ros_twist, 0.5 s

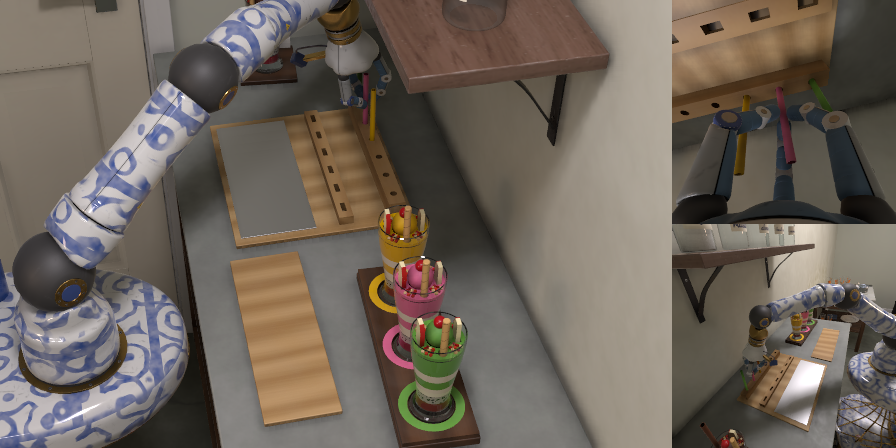R 597 383 936, 28 10 -96, 63 74 26, 9, tips 0 -14 145, 11 6 145, -10 6 145. Base. Camera 207 -1151 2053, 16 73 -67, 98 -21 0

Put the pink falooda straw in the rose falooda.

twist: {linear: {x: 0.000, y: 0.000, z: -0.006}, angular: {x: 0.00, y: 0.00, z: 0.00}}
gripper: {position: 0.012}
thumb: {thumb_x: 0.000, thumb_y: -0.009, thumb_z: 0.006}
index: {index_x: 0.011, index_y: 0.006, index_z: 0.007}
middle: {middle_x: -0.011, middle_y: 0.006, middle_z: 0.007}
cmd_vel: {linear: {x: 0.000, y: 0.000}, angular: {z: 0.000}}
